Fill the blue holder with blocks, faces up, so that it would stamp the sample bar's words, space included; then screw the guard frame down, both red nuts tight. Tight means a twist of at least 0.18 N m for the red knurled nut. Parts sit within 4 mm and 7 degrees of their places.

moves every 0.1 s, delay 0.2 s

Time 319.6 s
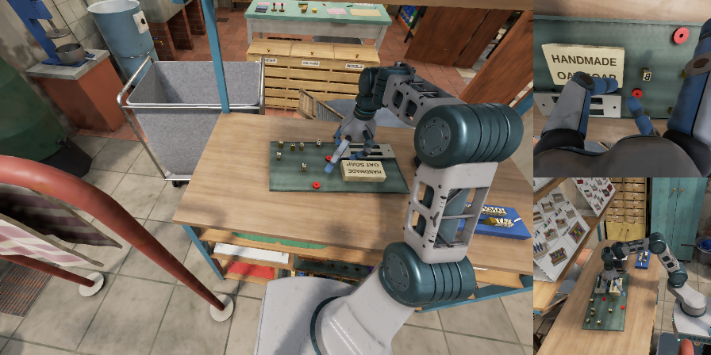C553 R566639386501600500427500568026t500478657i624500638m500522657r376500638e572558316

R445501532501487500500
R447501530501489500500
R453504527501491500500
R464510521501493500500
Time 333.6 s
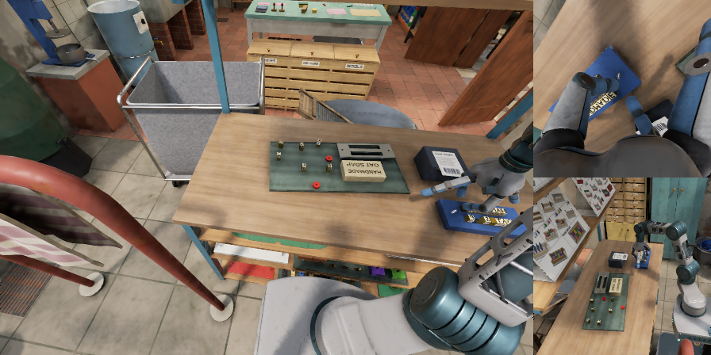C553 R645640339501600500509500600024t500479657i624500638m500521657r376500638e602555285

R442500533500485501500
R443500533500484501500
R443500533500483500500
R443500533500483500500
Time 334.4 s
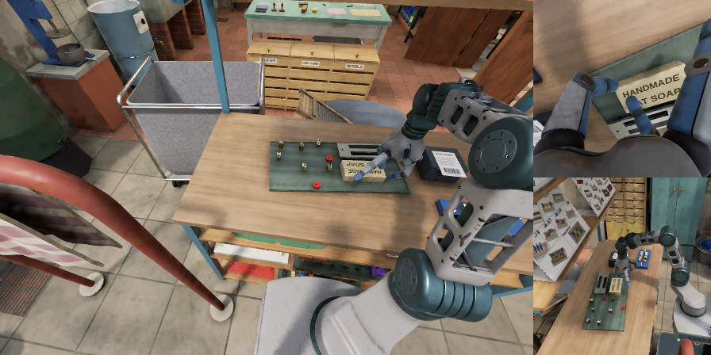C553 R595640368500600500462500593024t500479657i624500638m500521657r376500638e584553299

R443500533500483500500e479509528
R443500533501483500500
R443500532501483501500
R442500533500484501500
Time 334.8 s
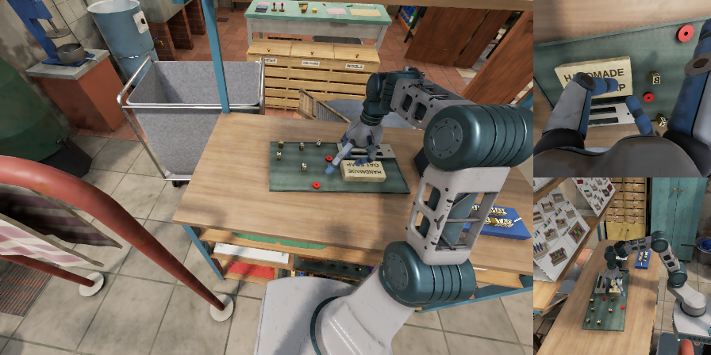C553 R571640382501600499440501580024t500479657i624500638m500522657r376500638e575556311

R443500533500485500500
R443501533501486500500
R442501533501487500500
R443500532501488500500
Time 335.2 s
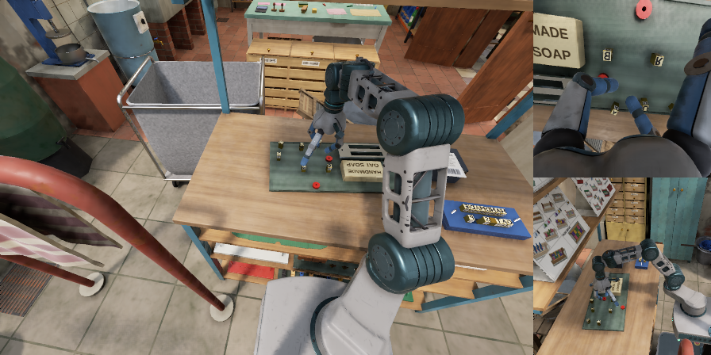C553 R546640396500600499422501563024t500479657i624500638m500521657r376500638e562561325

R448500530501490500500
R455501526501492500500
R466506520501494500500
R476511514501496500500
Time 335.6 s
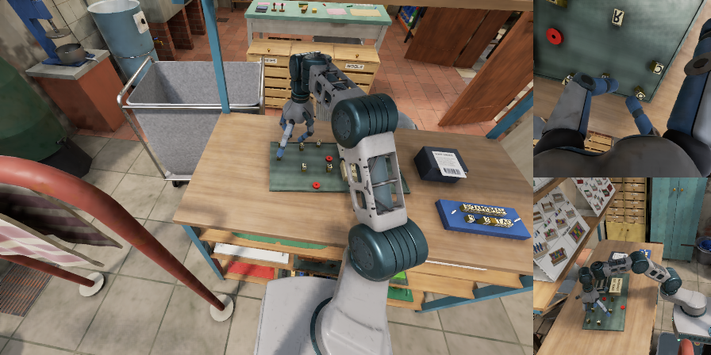C553 R523641409500600499413501549024t500479657i624500638m500522657r376500638e546570340

R488514507
R496515503
R500510500e503505500
hold
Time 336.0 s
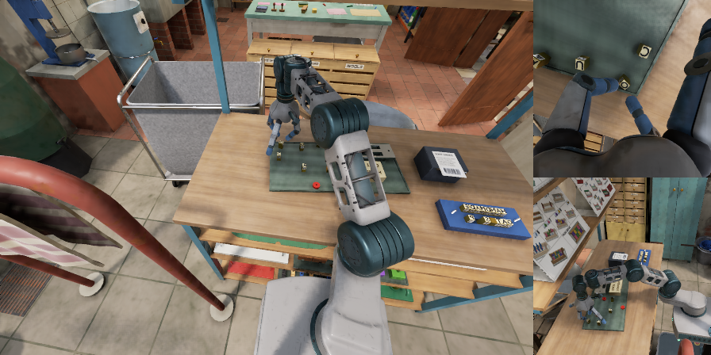C553 R514646414501600500411501545024t500479657i624500638m500522657r376500638e537577346

hold
hold
R498502499
R497505499
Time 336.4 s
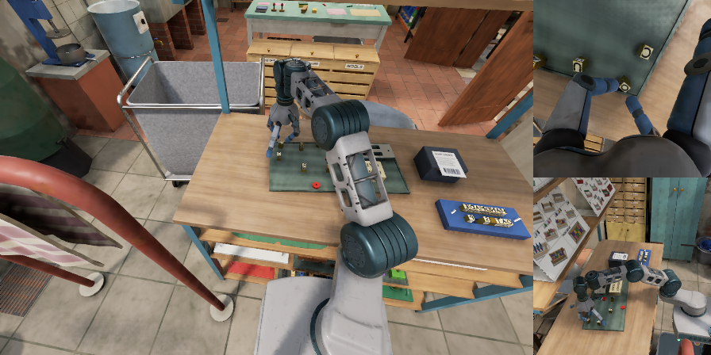C553 R514647414500600500411500545024t500479657i624500638m500522657r376500638e537578346

R498509499
R499513499
R500512500
R500508500
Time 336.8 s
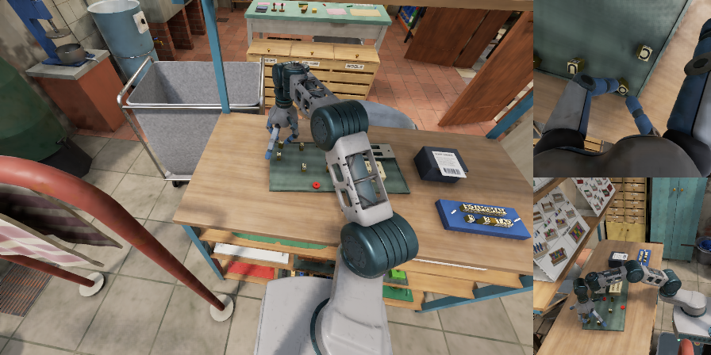C553 R513650414501600500411500545024t500479657i624500638m500522657r376500638e537578346

hold
hold
R500500500
hold
Rt500505500i502500498m500494500r498500498
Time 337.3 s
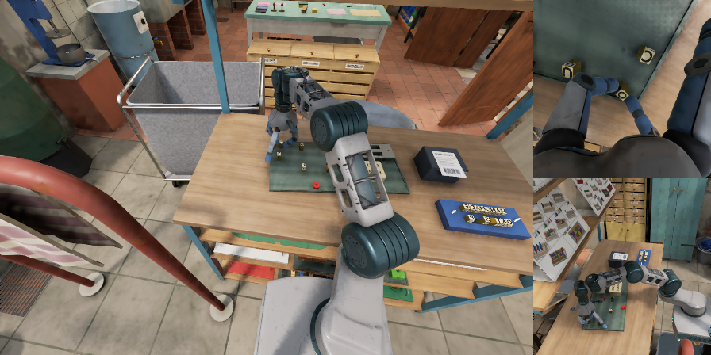C553 R513653414500600500411500545024t500479657i624500638m500522657r376500638e537579347

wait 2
Rt500502500i501500499r499500499
Rt500503500m500496499
Rt500504499m500494498
Rt500505498m500493497
Rm500492497
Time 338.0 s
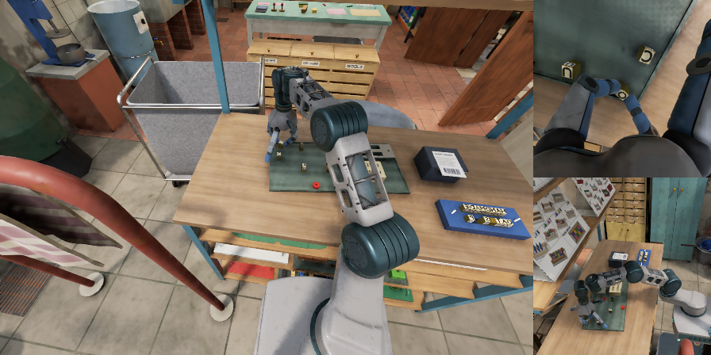C553 R513653414500600500411500545015t500484658i626500636m500517658r374500636e537579347

Rt500505497m500491496
Rt500505496m500490495
hold
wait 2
R500489500
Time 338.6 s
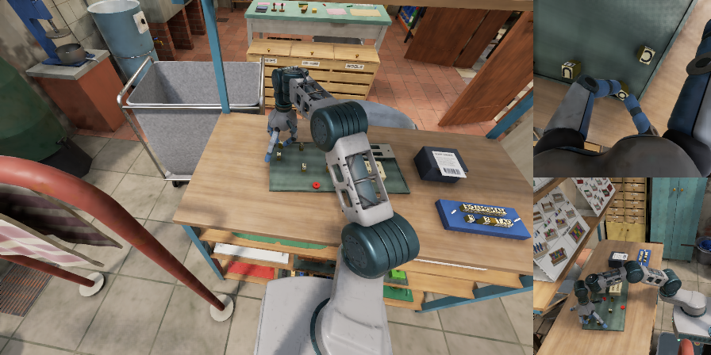C553 R513653414500600500411500545014t500484657i626500636m500516658r374500636e537579347

R501476500
R503465498500502501500
R507463495499503500500
R521472489500505500500
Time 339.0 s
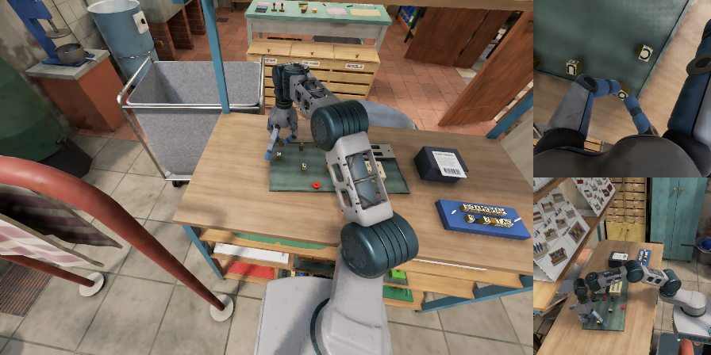C553 R513648414500600500411500545014t500484657i626500636m500516658r374500636e537578346

R533485481500506500500
R548494473500508500500
R554498468499511500500
R557499466499513500500
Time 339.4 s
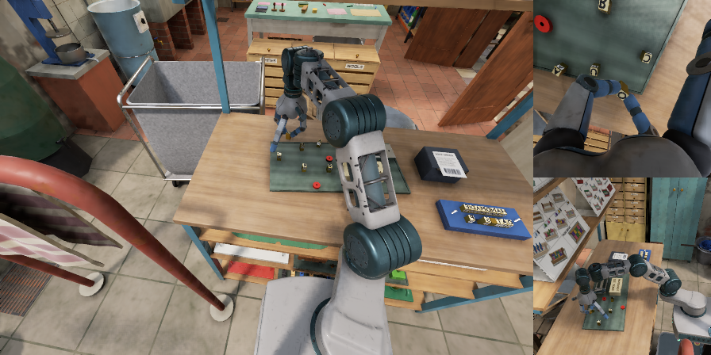C553 R521637409500600501414500551014t500484657i626500636m500516658r374500636e544570340

R558499466499513500500
R558500466499514500500
R558500466499515500500e535488465
R559500466499516500500
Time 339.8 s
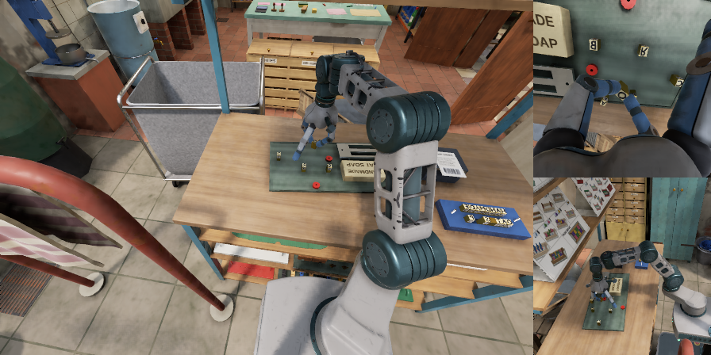C553 R545637395500600501424500566014t500484657i626500636m500516658r374500636e560560325

R559500465499517500500
R557500466499517500500
R557500466499517500500
R559499466500517500500
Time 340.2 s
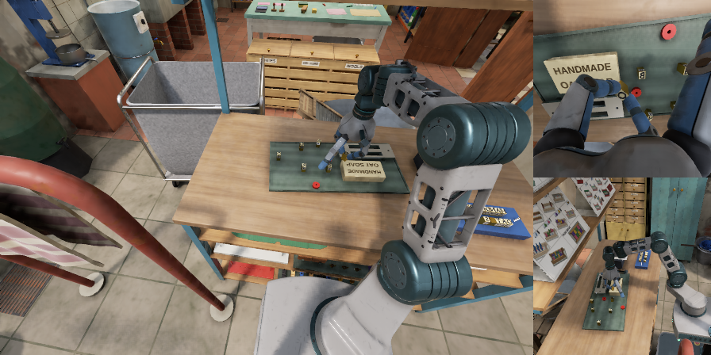C553 R570637381500600500442500581014t500484657i626500636m500516658r374500636e574555310

R559500466500517500500
R558500467499516500500
R558500467499516500500
R558500466499516499500
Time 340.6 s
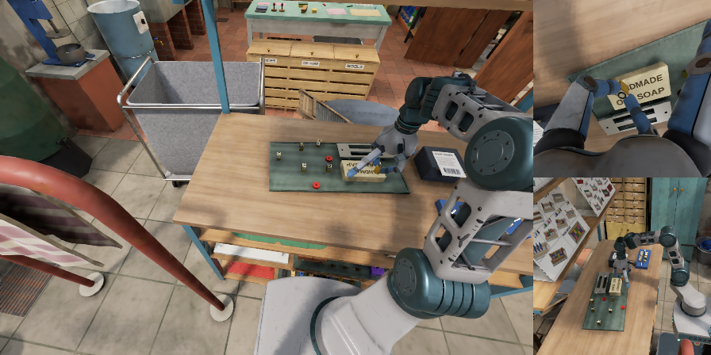C553 R595637366500600501464499593014t500484657i626500636m500516658r374500636e583552297

R557500465500516499500
R557500466500515500500e520503483
R558500467500514500500e522505486
R558500466500513499500e522505488
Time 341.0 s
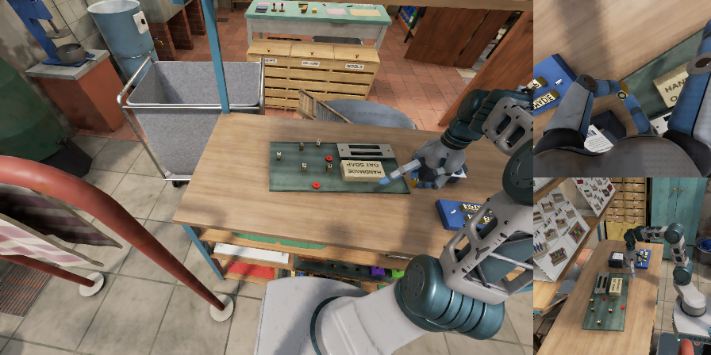C553 R620637351500600500488500599014t500484657i626500636m500516658r374500636e591551288

R557500467500512499500
R554500469500510500500
R548503472500508500500
R536512480499505499500
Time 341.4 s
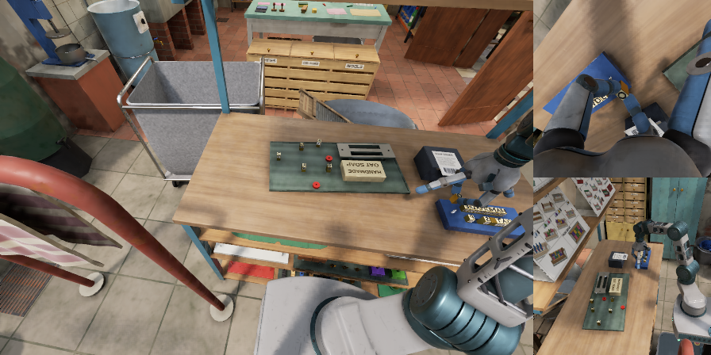C553 R645637337500600500507500600014t500484657i626500636m500516658r374500636e601553283

R523520487
R512522495500501499500
R504518498
R501510499
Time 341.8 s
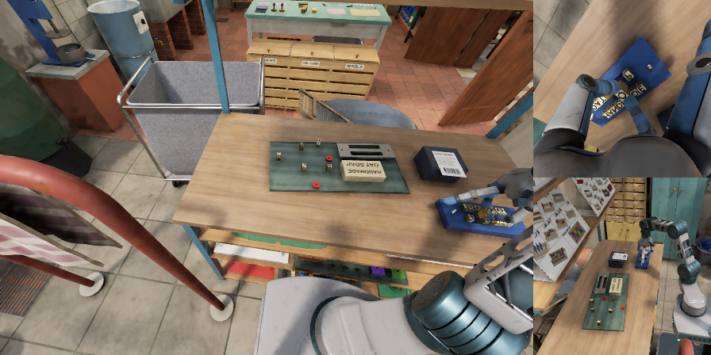C553 R661642328499600500515500599014t500484657i626500636m500516658r374500636e609557282

hold
hold
R499499501
hold
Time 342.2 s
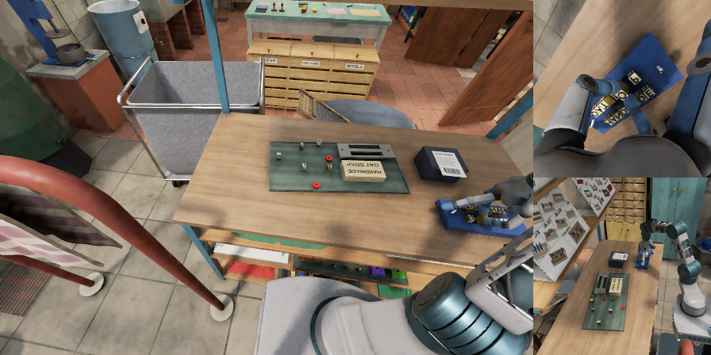C553 R662647327500600500516500599014t500484657i626500636m500516658r374500636e611558283

hold
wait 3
R500500501
R501501501
R502503501500501500500
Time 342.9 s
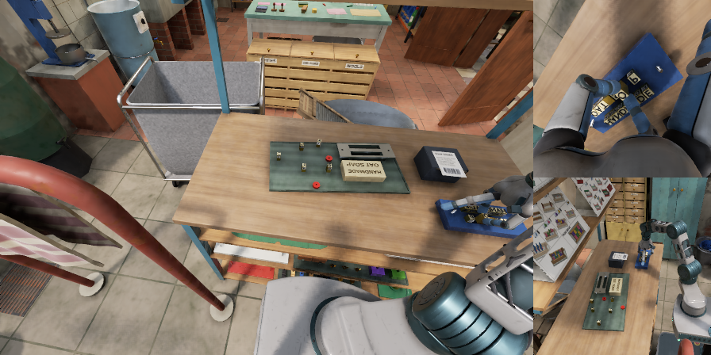C553 R662647327500600500516500599014t500484657i626500636m500516658r374500636e610558283

R501504500
R500505500
R501505500
R501504500
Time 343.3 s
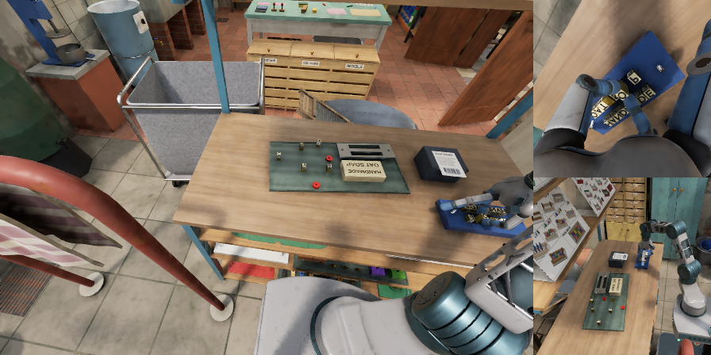C553 R663648327500600500517500599014t500484657i626500636m500516658r374500636e611558283

R501503499
R500502499
hold
hold
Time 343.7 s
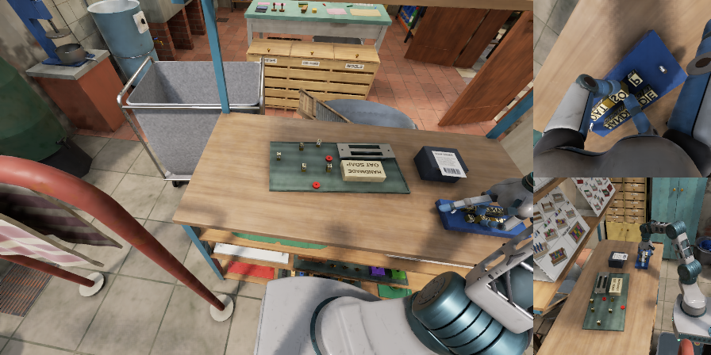C553 R663650327500600500517500599014t500484657i626500636m500516658r374500636e612559284

Rt500500501m500499500
Rm500499500
R500495500t500500499m500501500
R500488500t500498499m500502500
R500481500t500497499m500504499
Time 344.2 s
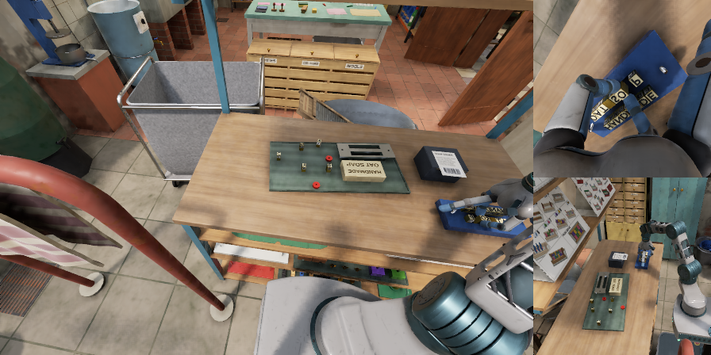C553 R663650327500600500517500599016t500482658i626500636m500517658r374500636e612559284

R499477501m500504499
R494482506i499500501r501500501
R485491512
R473496522500501500500t500499501i498500502r502500502
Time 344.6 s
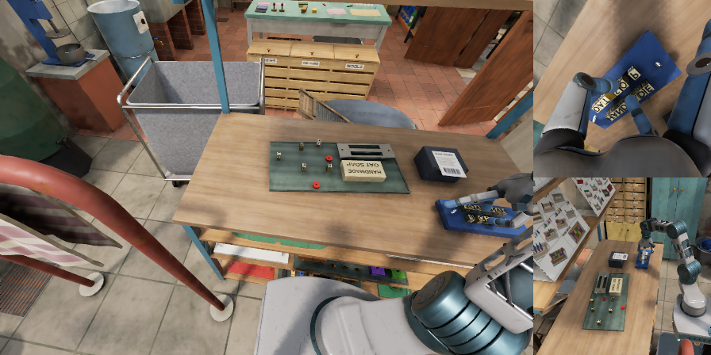C553 R663643327500600500517500599022t500480657i626500636m500520658r374500636e610557283

R461499531500502500500
R454500537500503500500
R450500539500503500500e482498515
R450500539500504500500
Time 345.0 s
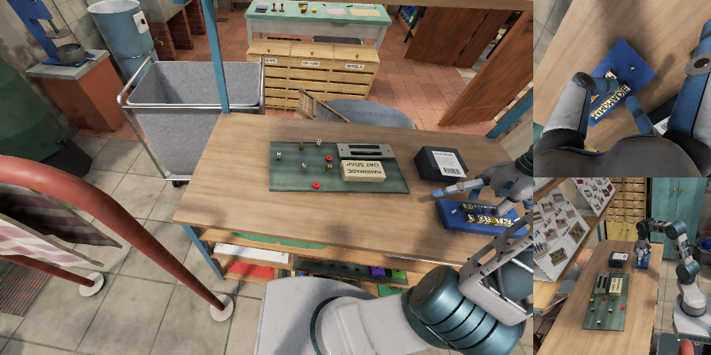C553 R652640336500600500518500598025t500479658i624500638m500522657r375500638e604555286

R450500539500504501500
R449500540500504501500
R449500540500504501500
R450500539500504500500
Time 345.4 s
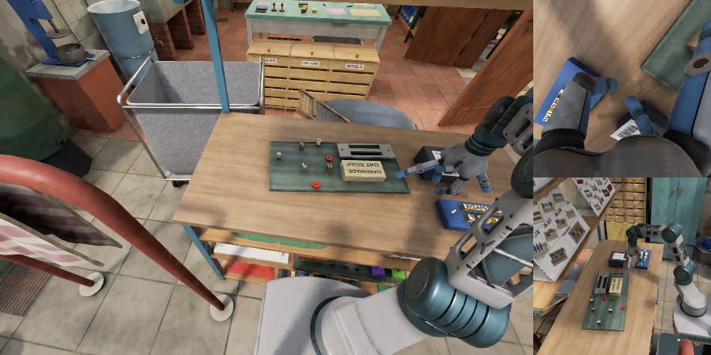C553 R631640353500600500524500597025t500478658i624500638m500522657r376500638e596554293

R450500539500504500500
R450500540500504500500
R450500540501504500500
R450500540501504501500
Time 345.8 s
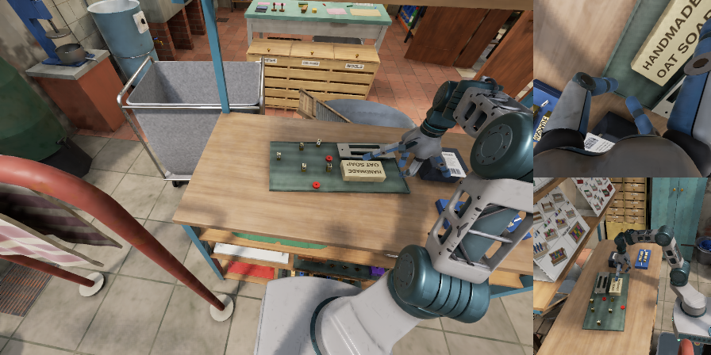C553 R609640370500600499530500595025t500478658i624500638m500522657r376500638e588555304

R450500539500504501500
R450500539500504500500
R450500540501504500500e477514533
R450500540501503500500e476517533
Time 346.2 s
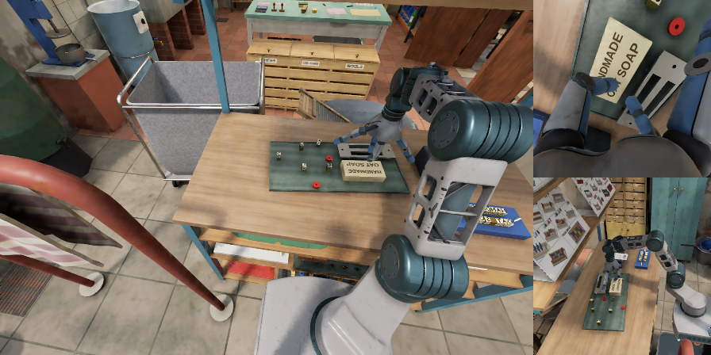C553 R588640387500600499536501593025t500478658i624500638m500522657r376500638e578558318

R452500538501503500500
R455501535
R461501531501502500500
R471506523
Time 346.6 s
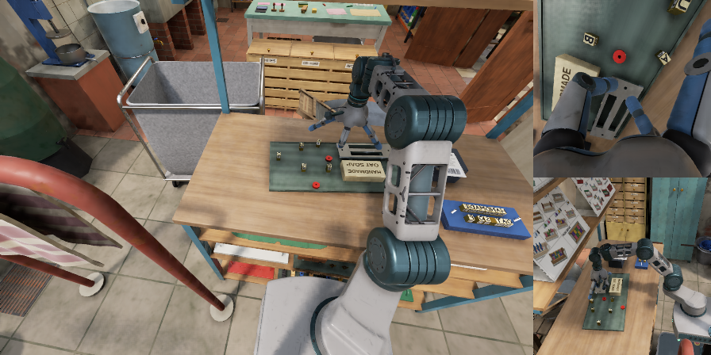C553 R566640404500600499542500591025t500478658i624500638m500522657r376500638e567565333

R480511516500501500500
R490514508
R497515503
R500510500
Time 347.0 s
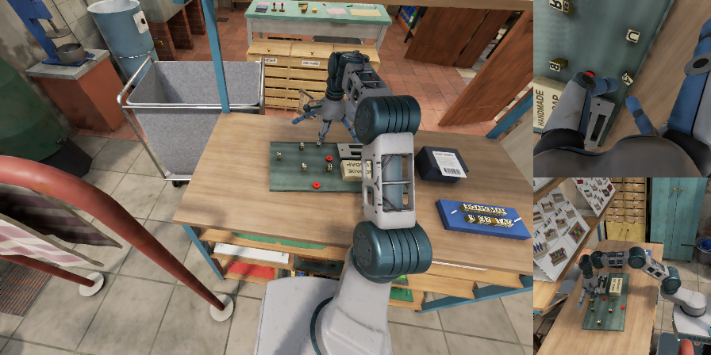C553 R553643414500600499544501590025t500478658i624500638m500522657r376500638e558572343

R501503500
hold
hold
hold
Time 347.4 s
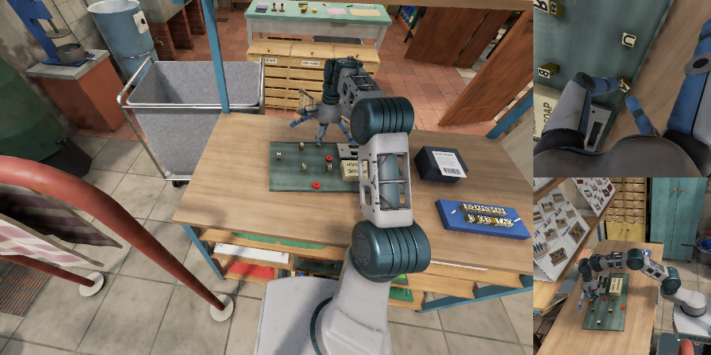C553 R552647415500600499544501590025t500478658i624500638m500522657r376500638e558574344

hold
hold
R501500499
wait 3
R499502502
R498504503
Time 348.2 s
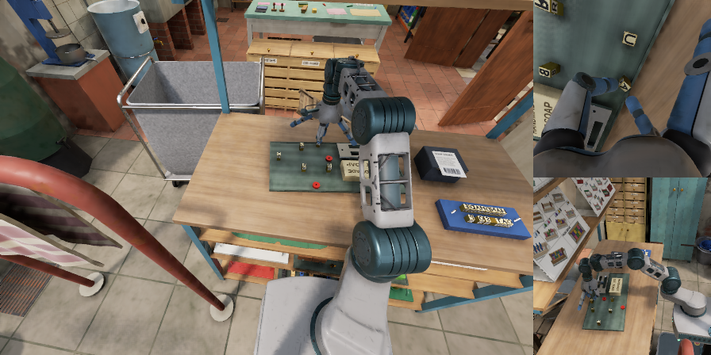C553 R553647415500600500544500590025t500478658i624500638m500522657r376500638e558573344

R499509503
R500513501
R500512500
R500508500
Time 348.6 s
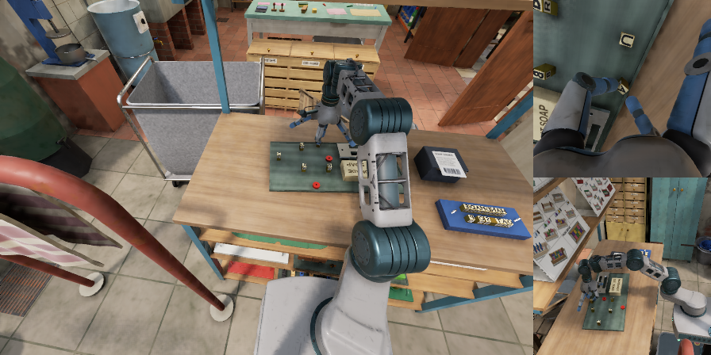C553 R552650416500600499544500590025t500478658i624500638m500522657r376500638e557574345

R500504500
hold
hold
hold
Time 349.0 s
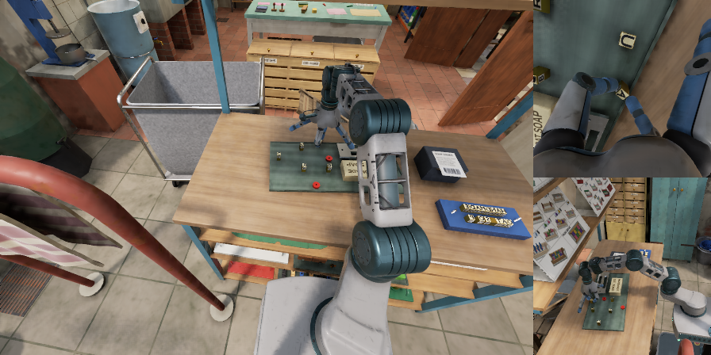C553 R552653416500600499544500590025t500478658i624500638m500522657r376500638e557575345

Rt500506500i502500498m500494500r498500498
hold
Ri502500498r498500498
Rm500497500
Rt500503499m500496500
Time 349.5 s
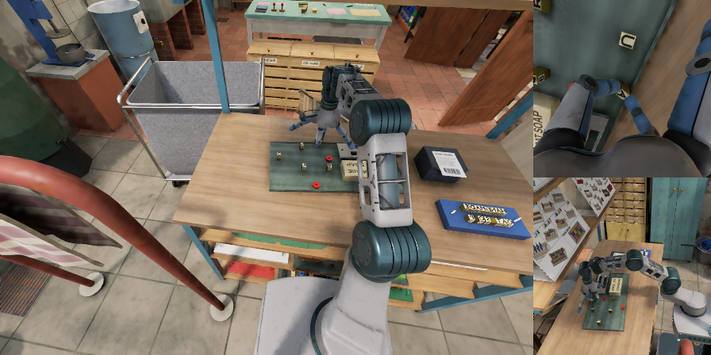C553 R552653416500600500544500590016t500483658i626500636m500518658r374500636e558575345

Rt500504498m500494499
Rt500505497m500493498
Rm500492497
Rt500505497m500492495
Rm500493495
hold
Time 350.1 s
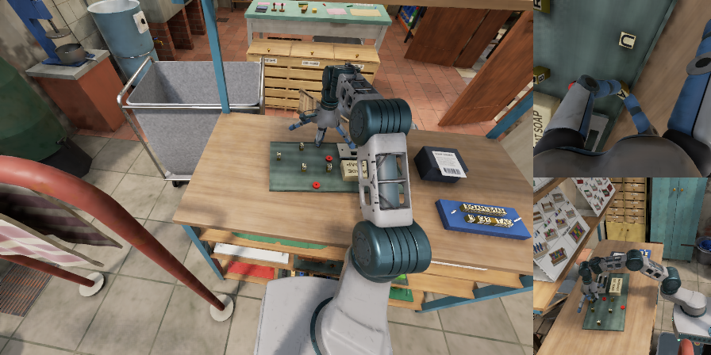C553 R552653416500600500544500590014t500484657i626500636m500517659r374500636e558575345

hold
R500489500
R500478500
R502467498
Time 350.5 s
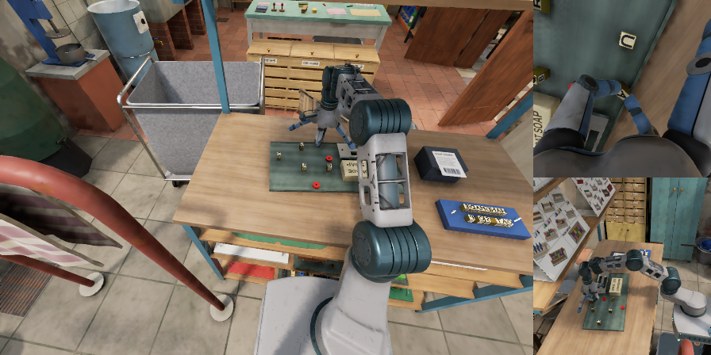C553 R552653416500600499544500590014t500484657i626500636m500517658r374500636e558575345

R505464495500499500500
R514471488
R525483480500498500500
R538493470500498500500e527482471
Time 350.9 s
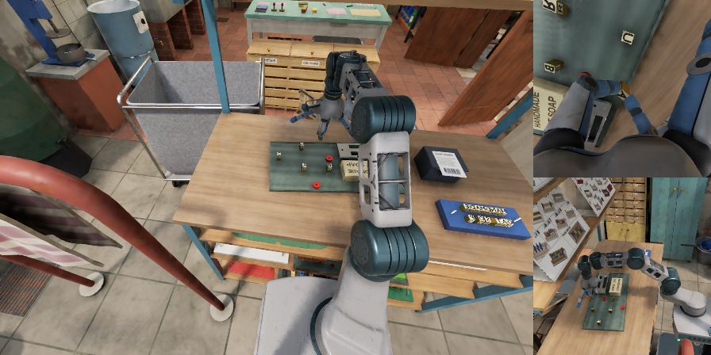C553 R553641415500600500543500590014t500484657i626500636m500517657r374500636e558572343

R545498463500497500500
R549500459499497500500
R548500460499496500500
R548500460499496500500
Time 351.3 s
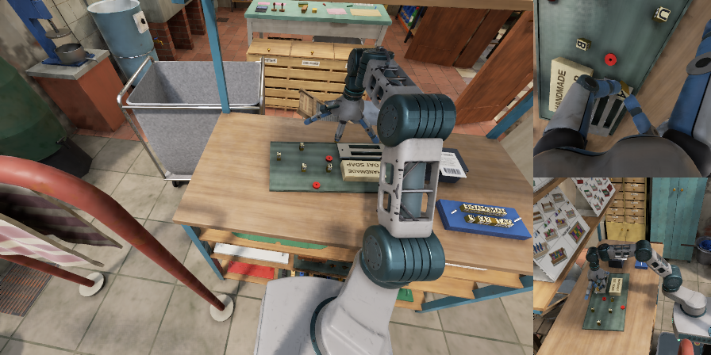C553 R568636403500600501540499592014t500484657i626500636m500517657r374500636e567564331

R549499459499496501500
R550500459500496501500
R549500460500495500500
R549500460499495499500
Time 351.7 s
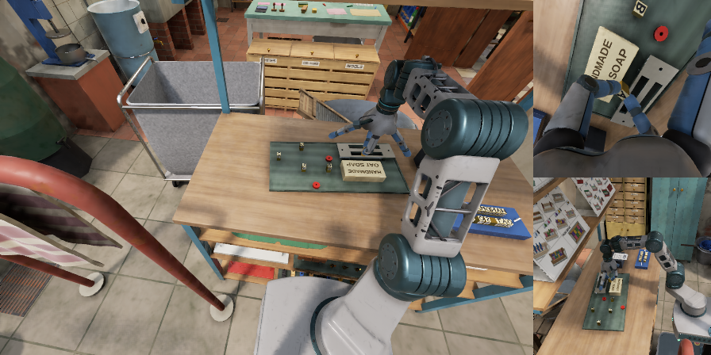C553 R589636386500600500535500594014t500484657i626500636m500517657r374500636e579557316

R549500460499496500500
R549500460499496500500
R549500459499496500500e520499473
R548500460500496500500
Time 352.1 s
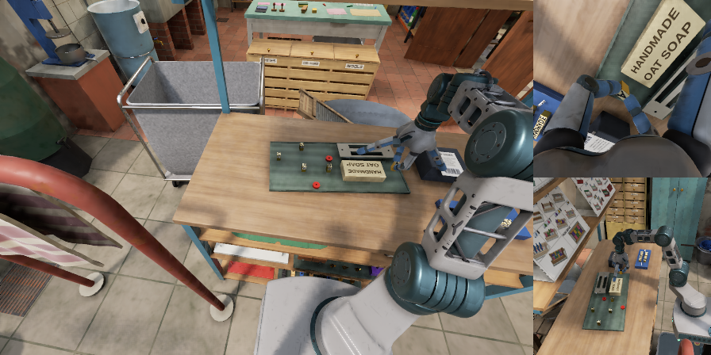C553 R610637369500600500528500596014t500484657i626500636m500517657r374500636e588554302

R549500460500496500500
R549500460499497499500
R548500460499497499500
R547500461500497500500
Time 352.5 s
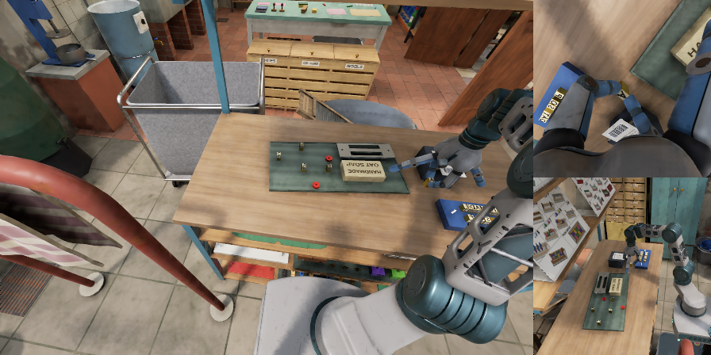C553 R631637351499600501521500598014t500484657i626500636m500517657r374500636e596553291

R545501463500498500500
R538503469500498499500
R529505476
R517509486
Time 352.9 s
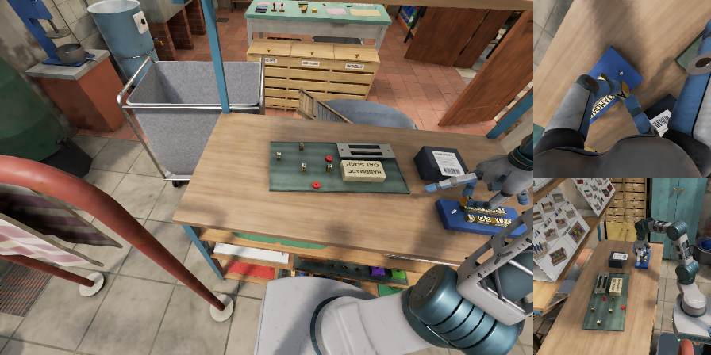C553 R651637335499600500517500599014t500484657i626500636m500517657r374500636e603554284

R507513495499500500500
R501509499
R500503500
hold
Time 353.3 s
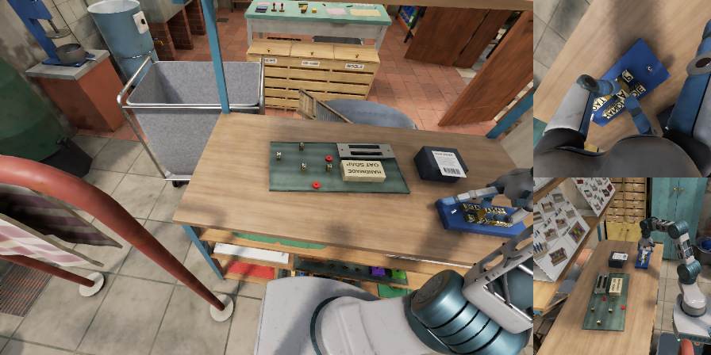C553 R659641328500600500516500599014t500484657i626500636m500517657r374500636e607556282

hold
hold
R500501500
R500502500
R499504500
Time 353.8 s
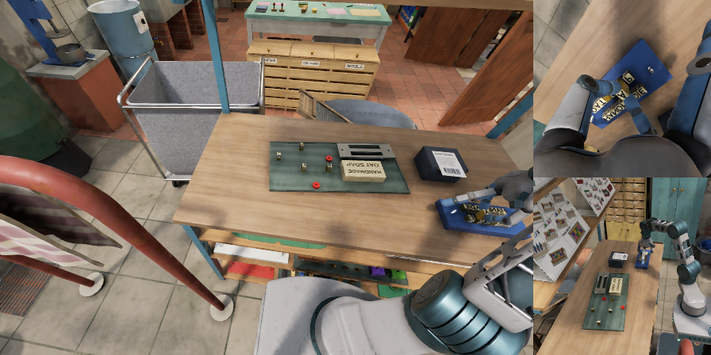C553 R659642327500600499516501599014t500484657i626500636m500517657r374500636e608556282

R499505500
R500505500
R500506500
R500500500
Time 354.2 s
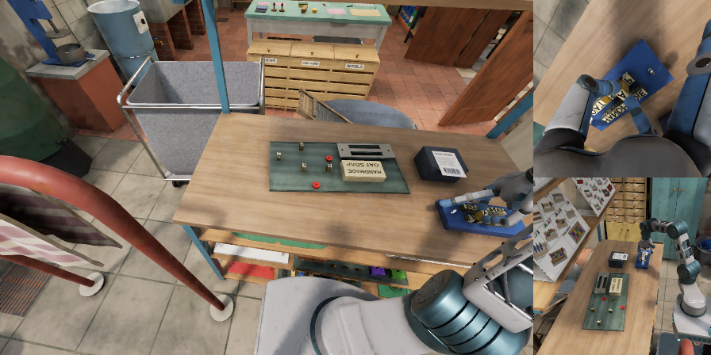C553 R659643328500600499516501599014t500484657i626500636m500517657r374500636e608556282

Rt500500501m500499501
Rt500500502m500497501
Rm500496501
Rt500502501m500494499
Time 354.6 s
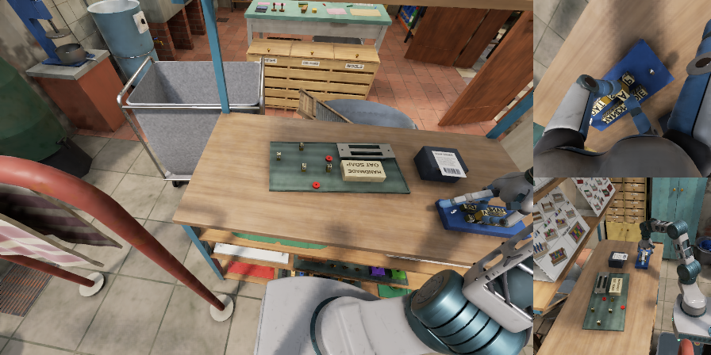C553 R659644327500600499516501599015t500484657i626500636m500517658r374500636e608556282

Rt500504499m500493497
Rt500505497m500494496
R501498500
R501496500
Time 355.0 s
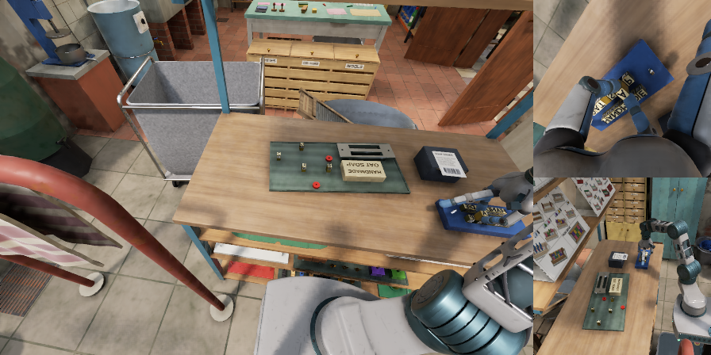C553 R659643328500600499516501599015t500483660i626500636m500516659r374500636e608556282

R500496500
hold
hold
hold
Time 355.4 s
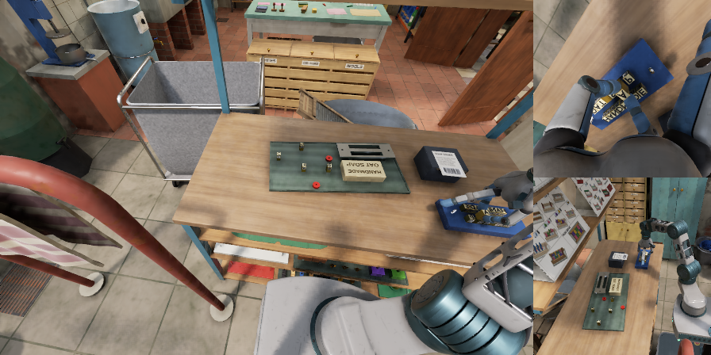C553 R660642327500600500516500599014t500484658i626500636m500517658r374500636e608556282

hold
R500499500e504504492
Re507507488
Re506509488
Re505510490
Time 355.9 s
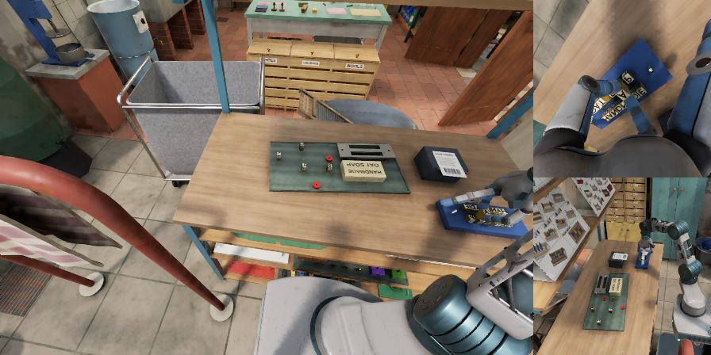C553 R660642327500600499516501599014t500484658i626500636m500517658r374500636e608557281

Re504511491
Re504512492
Re503513492
Re502515492
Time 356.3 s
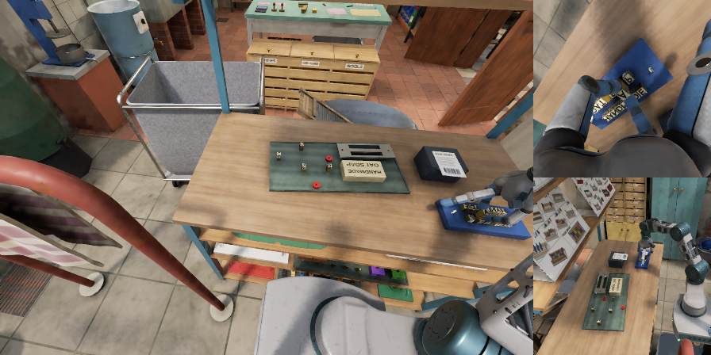C553 R659642328500600499516501599014t500484658i626500636m500517658r374500636e611561277

Re502516494
Re501518494
Re501520495
Re501519497
